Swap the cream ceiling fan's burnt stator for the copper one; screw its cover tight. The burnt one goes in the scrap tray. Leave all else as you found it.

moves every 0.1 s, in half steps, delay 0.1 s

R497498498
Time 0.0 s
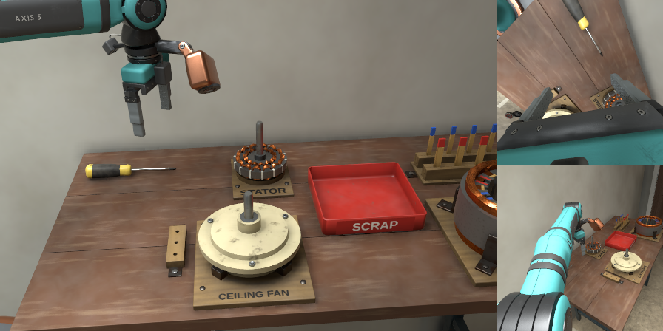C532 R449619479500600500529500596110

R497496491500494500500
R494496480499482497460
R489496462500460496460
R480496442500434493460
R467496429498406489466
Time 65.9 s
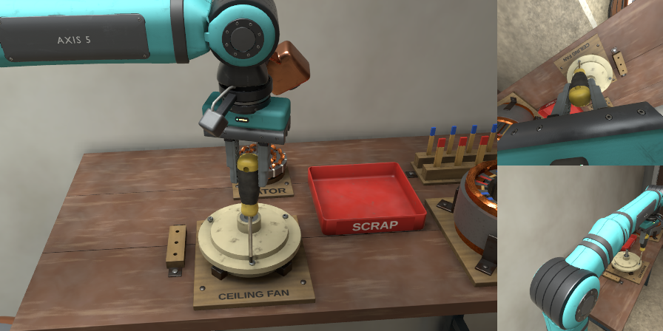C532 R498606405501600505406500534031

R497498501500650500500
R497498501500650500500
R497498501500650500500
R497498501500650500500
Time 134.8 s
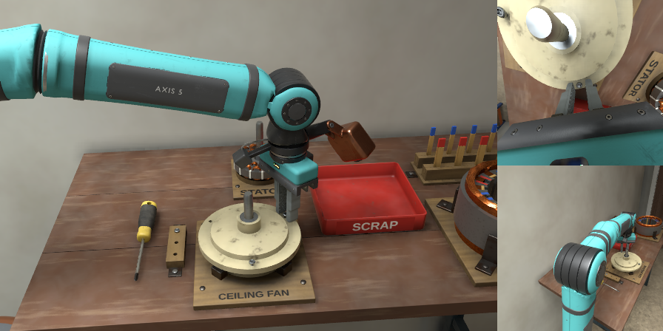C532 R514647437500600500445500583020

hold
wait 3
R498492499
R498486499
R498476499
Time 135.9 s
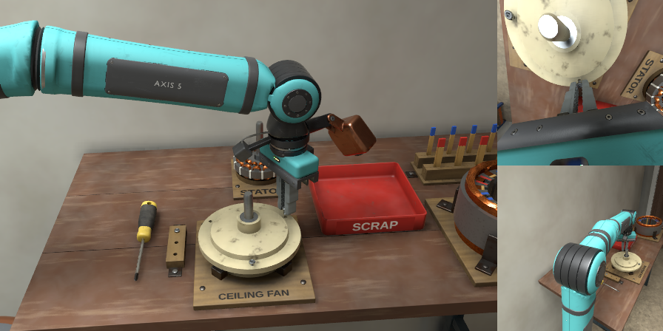C532 R514643437500600500445500583009

R454434494500498500500
R422420492
R393420488500496500500
R370440488500496500500
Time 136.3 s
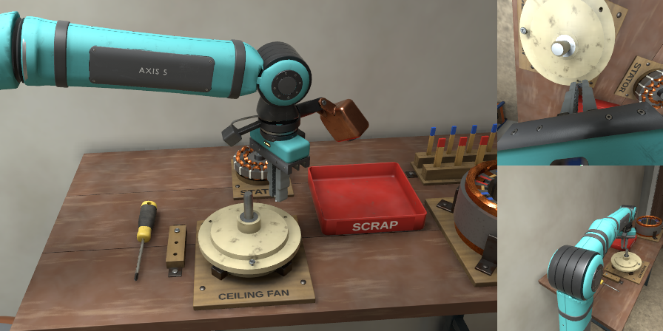C532 R509635436500600500444500583009

R357466486500494500500
R354504487500494500500
R359534486500494500500
R371568486
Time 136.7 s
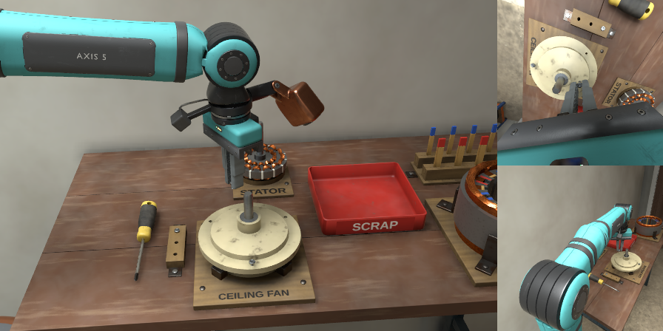C532 R488628434500600500442500581009

R388590490500496500500
R411598490
R435592494
R460570496
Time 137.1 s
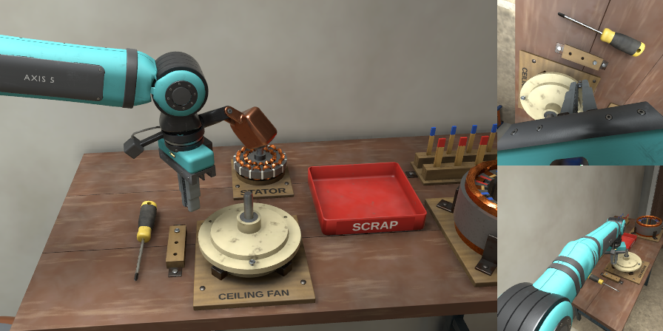C532 R470640432500600500440500580009

R478546498
R488524500
hold
hold
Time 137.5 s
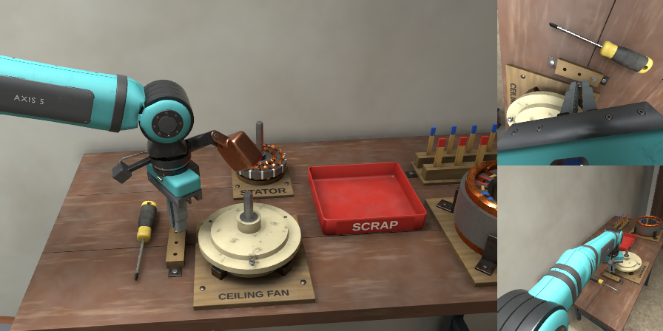C532 R465650432500600500440500580009

R498498499
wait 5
R498500499
R497504498
R495508497500498500500
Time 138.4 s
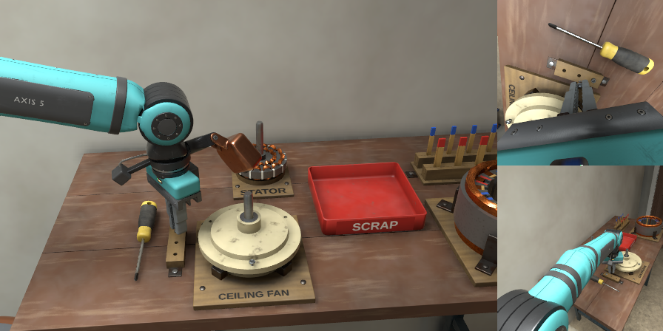C532 R464650432500600500440500580009

R493512496
R494512494
R494512494
R495512497
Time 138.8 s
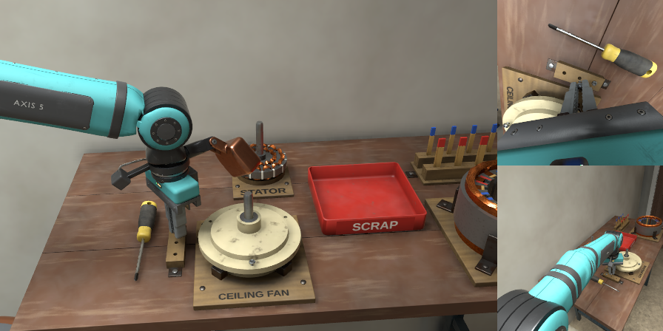C532 R464652431500600500439500579009

R497510498
R497508501
R498506499
R497506501
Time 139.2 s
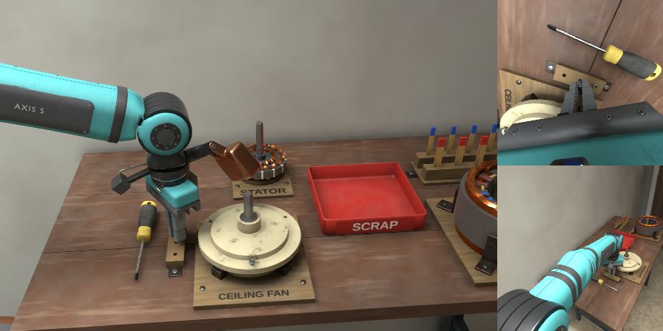C532 R464654431500600500439500579009

R498506499
R498506499
R498508499
R498508499
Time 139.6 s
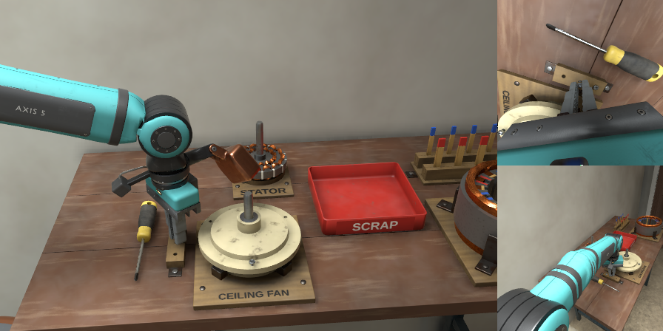C532 R464656431500600500439500579009

R497506501
hold
R497500501
hold
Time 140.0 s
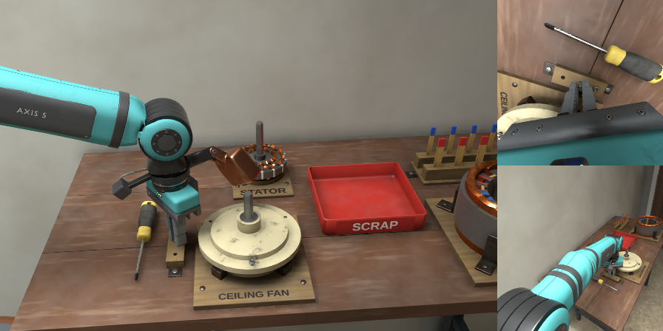C532 R464657431500600500439500579009

hold
R498498499500500500512
hold
hold
hold
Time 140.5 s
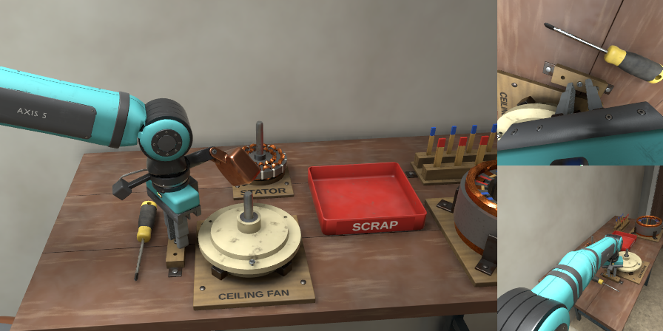C532 R464657431500600500439500579021

R498496499
R498492499
R498484499
R498476499
R498468499500502500500
R502462497500508500500
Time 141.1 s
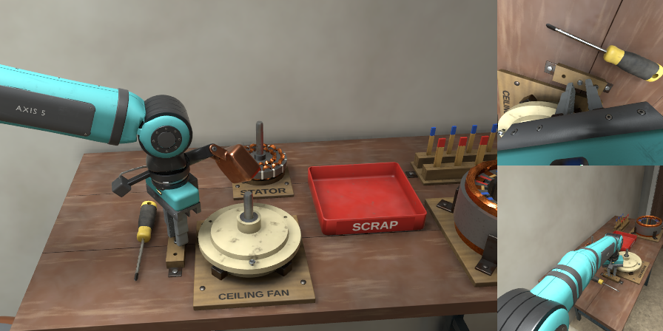C532 R464655431500600500439500579021

R511444490500522500500
R522420481500544500500
R539400468500574500500
R556394453500604500500
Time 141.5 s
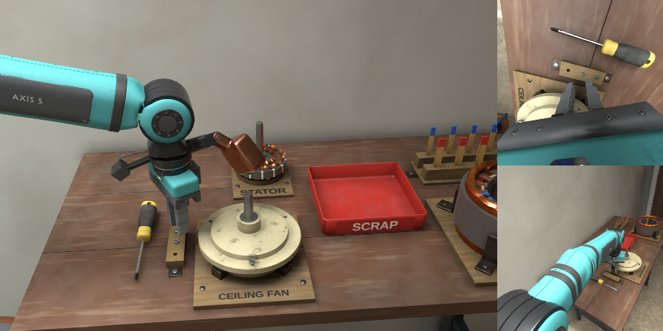C532 R466646429500600500451500587021

R570404443500626500500
R575424439500638500500
R576446437498642499500
R577468436498644499500
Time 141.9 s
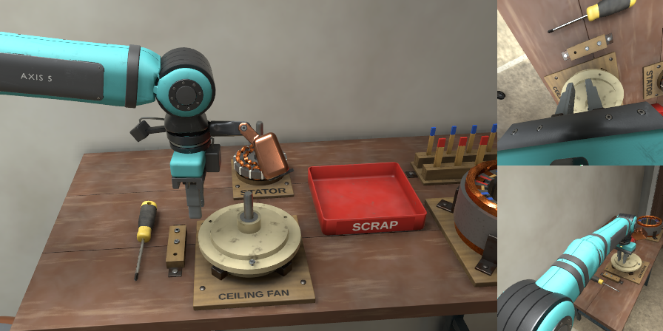C532 R477632421500600501515499599021

R577488436498644499500
R577508436498644499500
R572530439499636502500
R566552445499622502500
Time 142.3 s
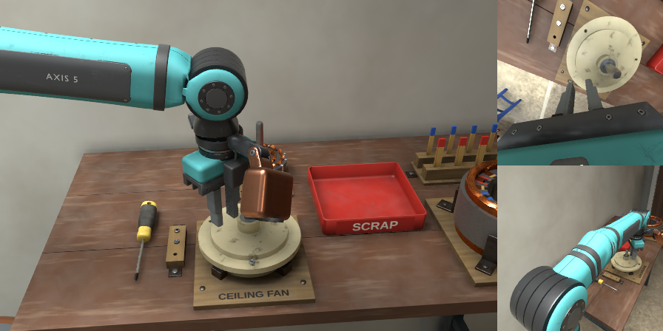C532 R489630411500600500580500560021

R553570455499598502500
R536578471498568499500
R518570483498538499500
R505554492498518499500
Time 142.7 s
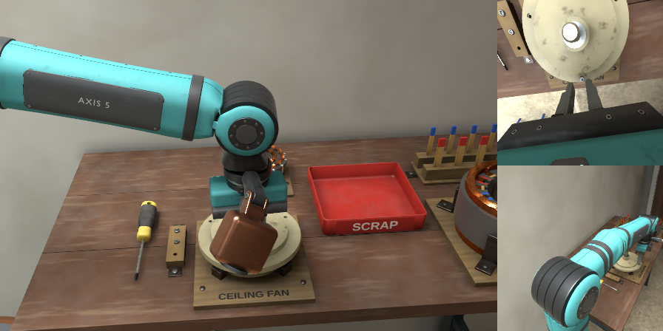C532 R498641405500600500599500511021

R500536496
R498520499
hold
hold
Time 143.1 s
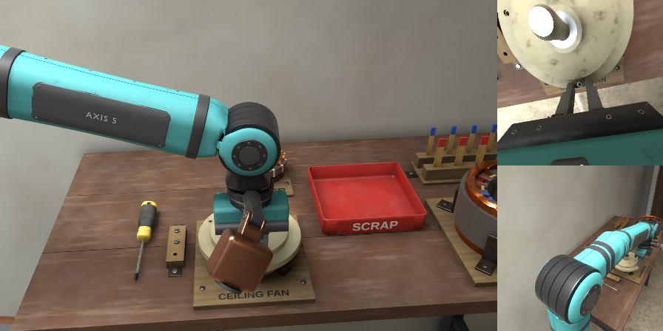C532 R498647404500600500600500506021

R498498499500500500479
hold
hold
hold
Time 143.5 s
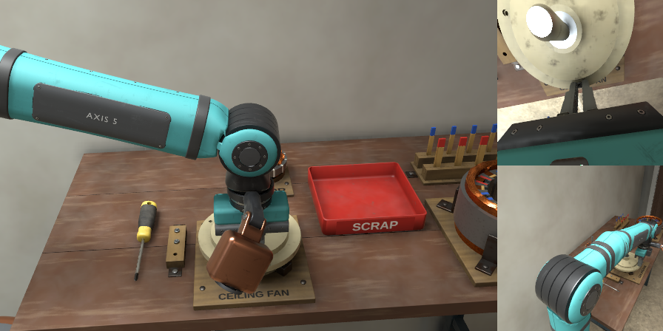C532 R498647404500600500600500506010

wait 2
R498492499
R498486499
R498476499
R497468501
R494464501500498500500
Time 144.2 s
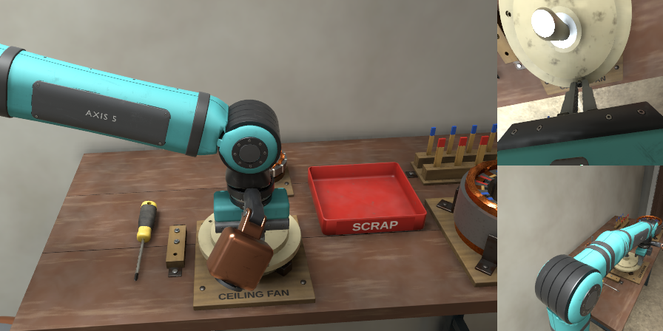C532 R498645404500600500600500506010

R490460505501494498500
R474452512501488498500
R455440521500480500500
R428438534500468500500
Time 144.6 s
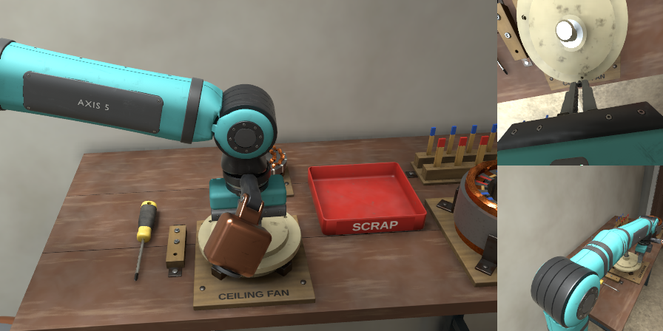C532 R496639405500600500600500510010

R404446545500456500500
R388476552500448500500
R381508556502444501500
R390546553502448501500
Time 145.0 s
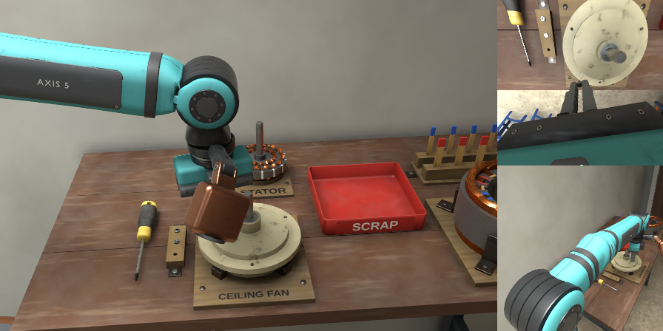C532 R482632412500600499595500532010

R403574547502454501500
R426584533500466500500
R446582525500476500500
R467560514500486500500
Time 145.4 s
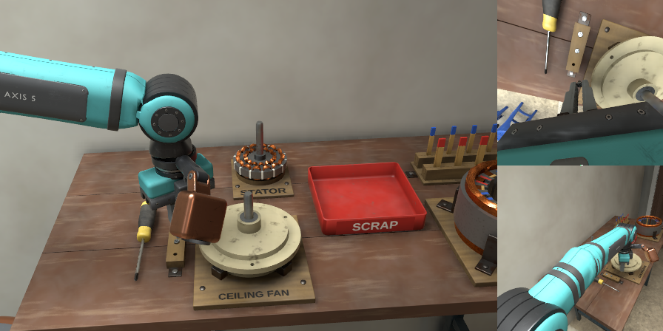C532 R468643419500600500584500554010

R483540508
R491520503
hold
hold
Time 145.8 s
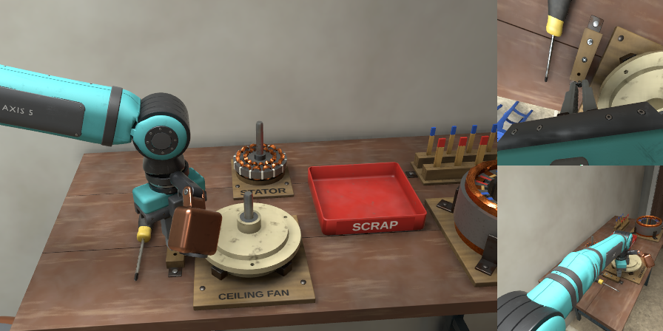C532 R465650420500600500582500558010

hold
R498498499
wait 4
R497500501
R496504502
R495508504
R494510506
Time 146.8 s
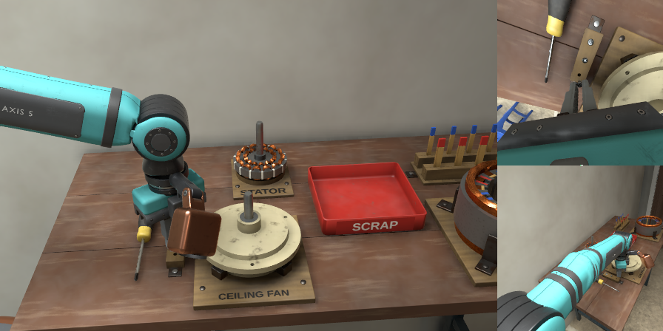C532 R465650421500600500582500558010

R494512506
R495512504
R496512502
R497510501
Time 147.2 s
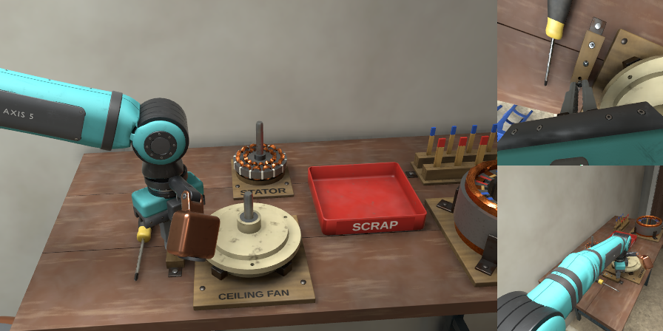C532 R464653421500600500582500558010

R497508501
R498506499
R498506499
R498506499
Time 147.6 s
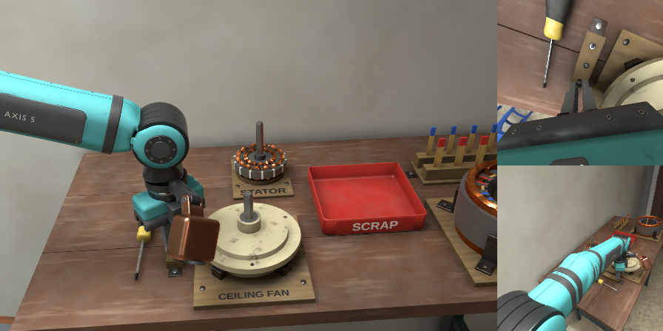C532 R464654422500600500582500558010

R498506499
R498508499
R498510499
R498508499
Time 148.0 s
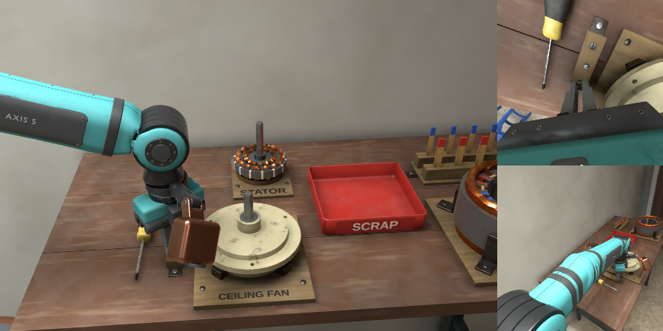C532 R464656422500600500582500558010

hold
hold
hold
R498498499500498500511
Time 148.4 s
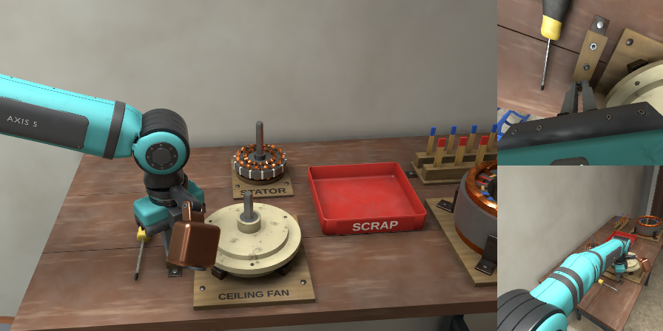C532 R464657422500600500582500558010

hold
hold
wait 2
R497494501
R497490501
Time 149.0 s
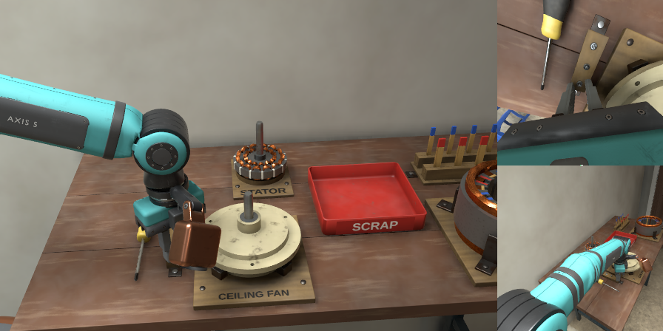C532 R464657421500600500581500559021

R497482501
R498474499
R500466500501500498500
R500458500501498498539
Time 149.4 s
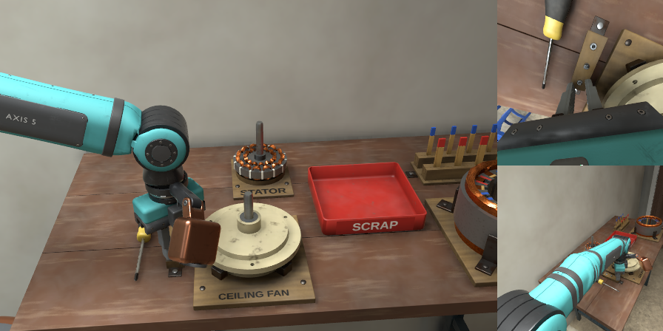C532 R464655422500600500581500559021

R506436502500492496500
R513408501500484496500
R525380502499470490500
R537362502500456486500
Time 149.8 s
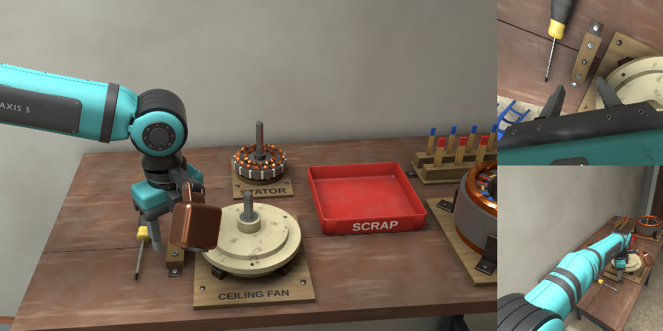C532 R465647422501600500579499561060

R556360505497434479500
R574368507494416472500
R592402509488398466500
R599442509485388464500
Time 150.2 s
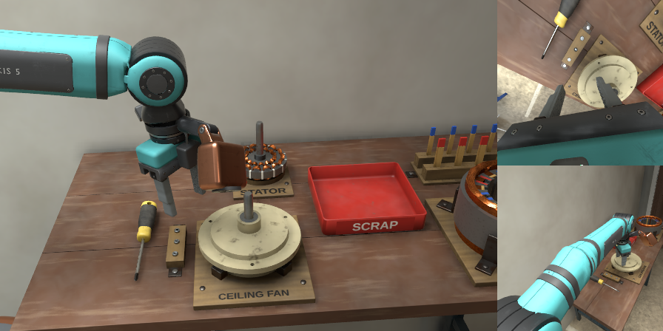C532 R472626422510599501557493582060

R594490508482394465500
R579526506483410468500
R556542505487436475500
R532540502491462485500
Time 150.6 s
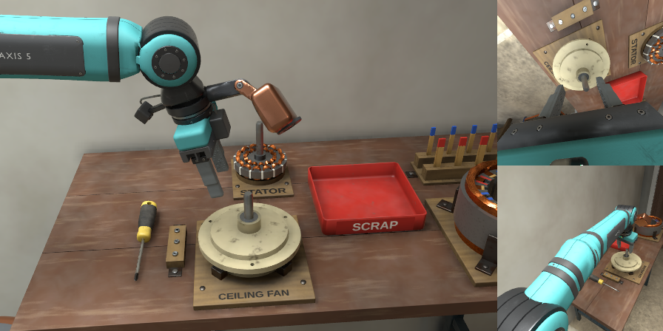C532 R487620424527596504502496600060

R515528503495482492500
R504514500
hold
hold
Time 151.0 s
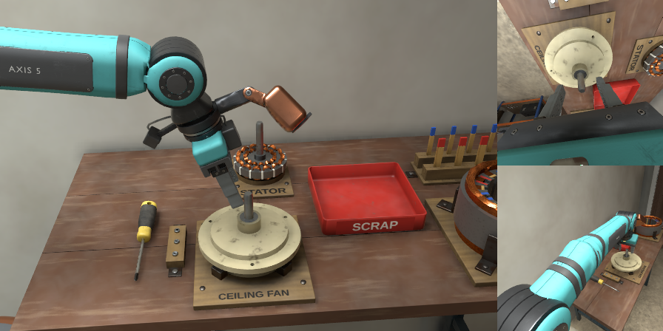C532 R492625425533594505485500599060

hold
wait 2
R501506498
R506518499
R513538501
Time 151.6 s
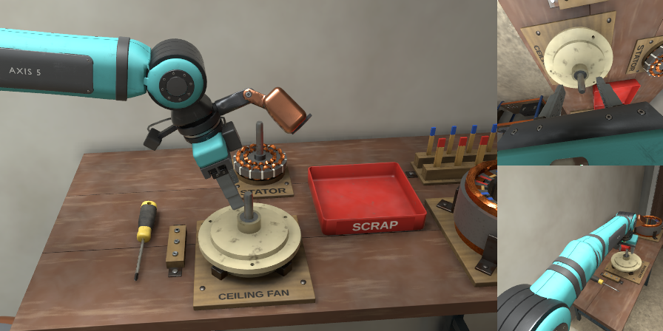C532 R492626424533594505485500599060

R519556503
R524568504
R522568502
R518556502
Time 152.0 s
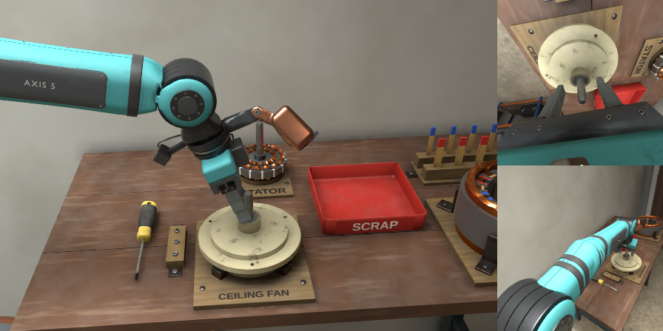C532 R495635425533594505485500599060

R513538501
R507524500
R503512499501498498460
R500504500501498498460
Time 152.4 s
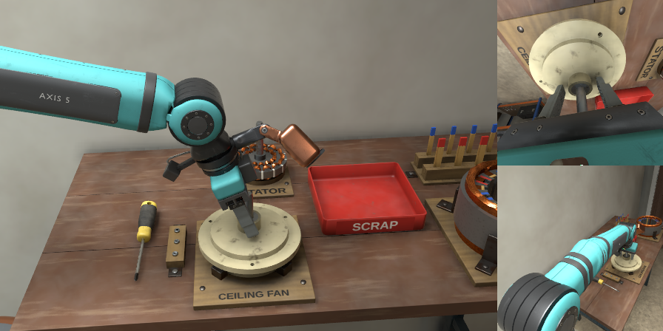C532 R498642425533594505485500599060

R498500499501500498460
R498498499500500500490
R498498499500500500490
R498498499500500500490
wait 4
R498494499
R498488499
R498476499
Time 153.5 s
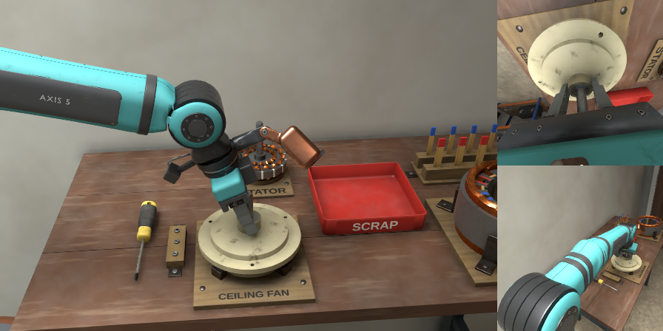C532 R498642425533594505485500599041

R497462501
R497444501
R497428501
R498412499
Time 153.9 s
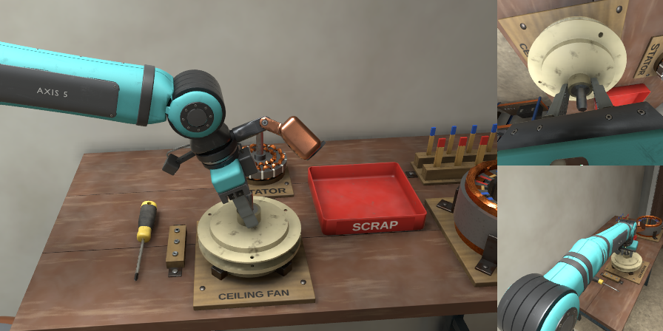C532 R498637425533594505485500599041

R498402499
R498396499
R497398501
R490422512500496500500
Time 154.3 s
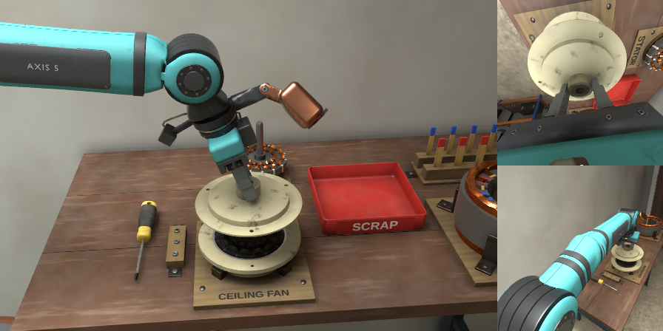C532 R498622425533594505485500599041

R479450529500490500500
R460474562500482500500
R440486592500476500500
R422496621500472500500
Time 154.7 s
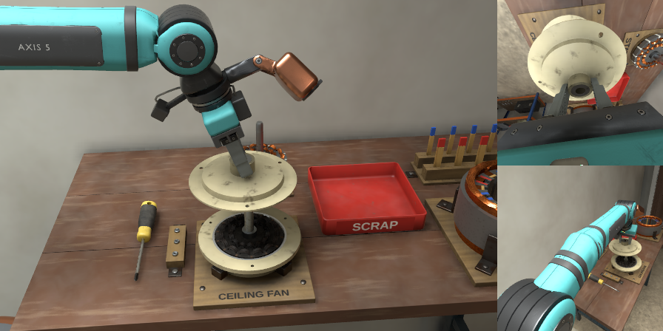C532 R495615431532594507479500598041

R412506636500472500500
R410518644502472501500
R409528646502472501500
R410542644502472501500
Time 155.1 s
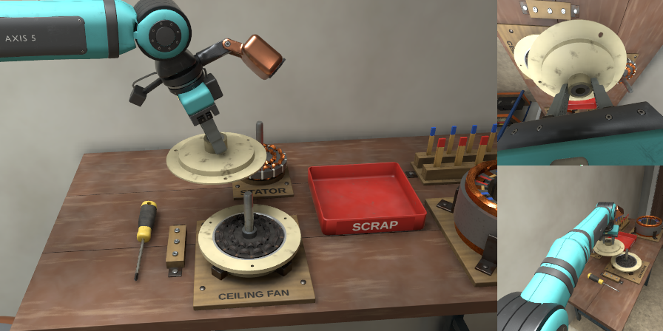C532 R482616451531594511465501594041

R410552640502472501500
R414564633502472501500
R421576623503474499500
R430592609503476499500
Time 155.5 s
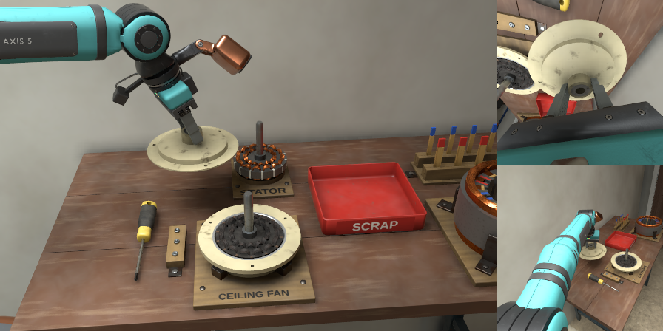C532 R468624473529594515451501587041

R438606593503478499500
R454614568503482499500
R467612543502486501500
R483598520
